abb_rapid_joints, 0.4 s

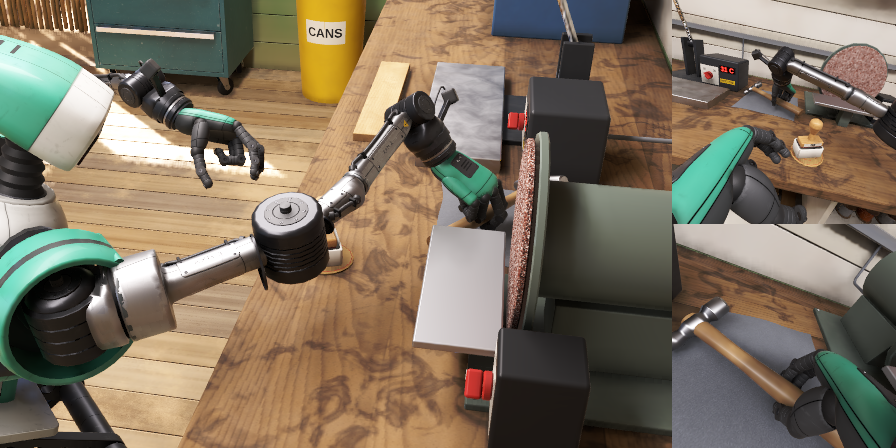R joints 118 18 -87 46 53 -91 96, 779 -233 23, 21 7 -97, 38 -92 2, 9, tips 15 41 123, 23 69 125, 5 62 121, -10 43 56, -22 41 51. L joints 117 65 -77 133 95 -40 70, 444 -3 104, -18 -73 -65, -94 33 -12, 61, tips 15 -9 125, 24 -84 126, 6 -85 126, -10 -40 66, -21 -39 59. Torso joints 106. Camera -112 -1108 747, 49 71 -51, 82 -57 1
T_ROB_R: MoveAbsJ [117.9,17.9,-86.9,45.8,52.9,-91.2,96.0], vmax, fine, tool0;
T_ROB_R: g_MoveTo 9.2;
T_ROB_R: Set_thumb [15.2,41.0,122.6];
T_ROB_R: Set_index [23.3,68.9,124.6];
T_ROB_R: Set_middle [5.4,61.6,121.4];
T_ROB_R: Set_ring [-10.0,43.5,56.0];
T_ROB_R: Set_little [-21.9,41.4,50.8];
T_ROB_L: MoveAbsJ [117.0,64.8,-77.1,132.8,94.7,-40.1,70.0], vmax, fine, tool0;
T_ROB_L: g_MoveTo 60.6;
T_ROB_L: Set_thumb [15.2,-8.7,124.5];
T_ROB_L: Set_index [23.9,-83.9,125.5];
T_ROB_L: Set_middle [6.0,-84.6,125.7];
T_ROB_L: Set_ring [-9.8,-40.1,65.7];
T_ROB_L: Set_little [-21.4,-38.8,59.5];
Set_torso [106.0];

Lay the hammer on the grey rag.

T_ROB_R: MoveAbsJ [117.5,18.8,-86.9,47.7,52.4,-90.9,97.3], vmax, fine, tool0;
T_ROB_R: g_MoveTo 0.0;
T_ROB_R: Set_thumb [18.3,69.1,107.6];
T_ROB_R: Set_index [21.3,51.0,119.4];
T_ROB_R: Set_middle [5.4,56.8,118.6];
T_ROB_R: Set_ring [-9.9,43.4,55.8];
T_ROB_R: Set_little [-21.3,41.0,51.2];
T_ROB_L: MoveAbsJ [116.9,64.9,-77.1,132.9,94.6,-40.1,70.0], vmax, fine, tool0;
T_ROB_L: g_MoveTo 60.7;
T_ROB_L: Set_thumb [15.4,-8.0,124.5];
T_ROB_L: Set_index [23.8,-83.5,125.6];
T_ROB_L: Set_middle [6.0,-84.4,125.7];
T_ROB_L: Set_ring [-9.9,-40.8,65.2];
T_ROB_L: Set_little [-21.2,-38.8,59.5];
